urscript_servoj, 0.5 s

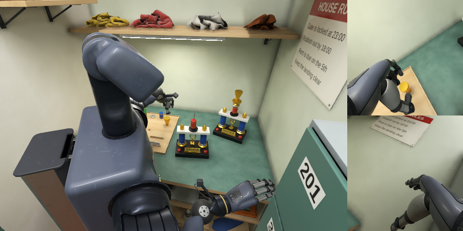R joints -11 13 -38 128 -70 -45 63, 469 -84 1013, 84 -2 -54, 54 -2 84, 96, tips 15 -12 123, 21 106 124, 4 106 125, -13 107 122, -28 104 102. L joints -34 44 49 120 33 -78 49, 343 597 982, 16 -1 -99, -55 -83 -8, 31, tips 16 -15 108, 16 -79 109, 6 -44 74, -10 -40 66, -22 -39 60. Torso joints 754. Base. Camera 78 -360 1602, 24 80 -55, 96 -29 -1
servoj([-0.1866, 0.2237, -0.6681, 2.2379, -1.2262, -0.7840, 1.1065]) # right
rq_move(0) # right
set_thumb([0.015, -0.012, 0.123]) # right
set_index([0.021, 0.106, 0.124]) # right
set_middle([0.004, 0.106, 0.125]) # right
set_ring([-0.013, 0.107, 0.122]) # right
set_little([-0.028, 0.104, 0.102]) # right
servoj([-0.5919, 0.7714, 0.8620, 2.1014, 0.5769, -1.3576, 0.8599]) # left
rq_move(172) # left
set_thumb([0.016, -0.015, 0.108]) # left
set_index([0.016, -0.079, 0.109]) # left
set_middle([0.006, -0.044, 0.074]) # left
set_ring([-0.010, -0.040, 0.066]) # left
set_little([-0.022, -0.039, 0.060]) # left
set_torso([0.754])
set_base([0.000, 0.000, 0.0000])

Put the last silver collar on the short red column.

servoj([-0.1872, 0.2236, -0.6680, 2.2359, -1.2288, -0.7831, 1.1094]) # right
servoj([-0.5184, 0.6989, 0.8418, 1.9096, 0.3728, -1.3298, 1.0632]) # left
rq_move(171) # left
set_middle([0.006, -0.044, 0.075]) # left
set_ring([-0.011, -0.040, 0.066]) # left
set_little([-0.021, -0.040, 0.060]) # left
set_base([0.000, 0.000, 0.0002])
